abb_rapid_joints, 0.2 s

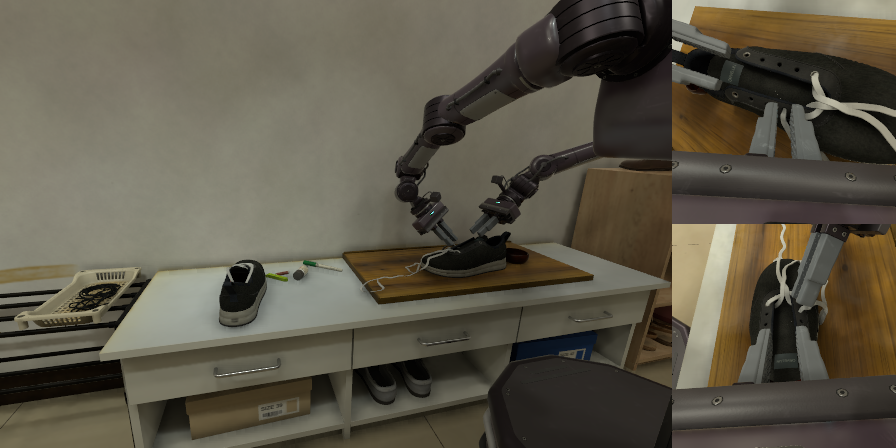R joints 67 32 -99 80 -31 22 -136, 490 28 545, -6 76 -64, 100 8 0, 22. L joints 69 13 -103 28 -76 50 112, 511 105 513, -36 -62 -69, -29 78 -55, 12. Torso joints 470. Base. Camera -331 704 808, 94 -25 -25, -25 -97 2
T_ROB_R: MoveAbsJ [66.9,32.1,-99.4,80.1,-31.4,22.1,-136.1], vmax, fine, tool0;
T_ROB_R: g_MoveTo 22.1;
T_ROB_L: MoveAbsJ [68.9,13.1,-103.5,28.1,-75.7,50.3,112.1], vmax, fine, tool0;
T_ROB_L: g_MoveTo 11.9;
Set_torso [470.2];
Set_base [0.0,0.0,0.0];

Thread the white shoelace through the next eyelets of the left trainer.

T_ROB_R: MoveAbsJ [66.9,32.0,-99.4,80.1,-31.4,22.0,-136.0], vmax, fine, tool0;
T_ROB_R: g_MoveTo 40.0;
T_ROB_L: MoveAbsJ [65.2,20.7,-85.7,40.0,-78.2,30.2,113.1], vmax, fine, tool0;
Set_base [0.0,0.1,0.0];
